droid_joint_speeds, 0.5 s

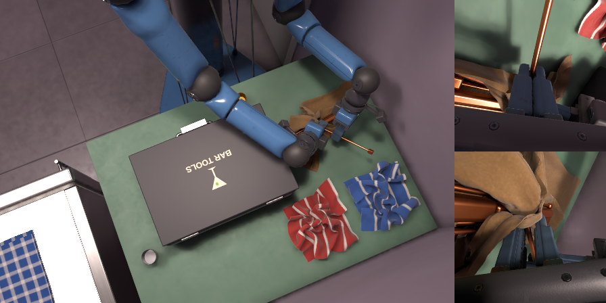R joints -33 27 58 47 -81 -15, 435 210 46, -32 65 -69, -55 46 70, 16. L joints 16 -4 109 24 -88 -163, 480 240 58, 37 -31 -87, 42 -78 46, 6. Torso joints 687. Base. Camera 674 -210 1339, -21 8 -97, 37 93 0

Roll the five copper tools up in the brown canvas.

[0.06, -0.03, 0.14, -0.01, -0.12, 0.04, 0.83, 0.00, 0.00, 0.00, 0.00, -0.01, 0.00, 0.99, 0.000, 0.000, 0.000, 0.000]
